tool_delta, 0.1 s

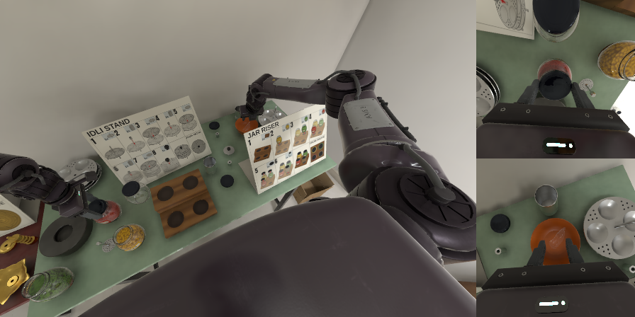R 55 589 661, -10 88 46, 98 0 22, 40. L -524 587 175, 0 100 0, 58 0 -81, 65. Base. Head -27 56. Camera 1475, 0 83 56, 100 0 0

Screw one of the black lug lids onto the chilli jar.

R500500500 L499500497500500498490 B500500500
